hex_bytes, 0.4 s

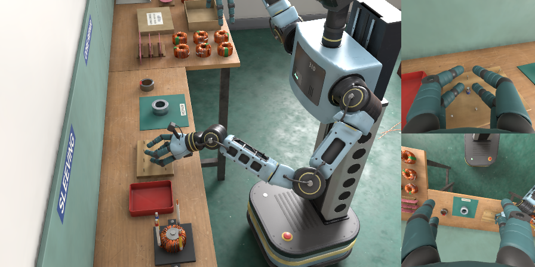R 58 625 1277, 0 100 0, 29 0 -96, 112, tips 19 -66 131, 19 66 131, -19 66 131, -19 -66 131. L -161 956 964, -90 42 13, 14 0 99, 14, tips 19 15 131, 19 -15 131, -19 -15 131, -19 15 131. Base. Camera 1817, 0 67 74, 100 1 0

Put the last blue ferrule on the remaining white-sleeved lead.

8008008008008008000008008008008008008008008008008008008007B67FE822800800800DFB800800800800800800800800800800800800800800800
